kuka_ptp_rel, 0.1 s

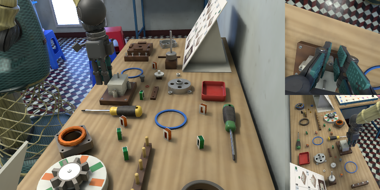R joints 151 2 -45 118 28 -43 -43, 517 -572 58, 0 0 -100, 35 94 0, 17. Torso joints 412. Camera 562 -1341 423, 10 86 -51, 98 -16 -8

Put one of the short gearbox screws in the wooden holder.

GRIP(6.9)
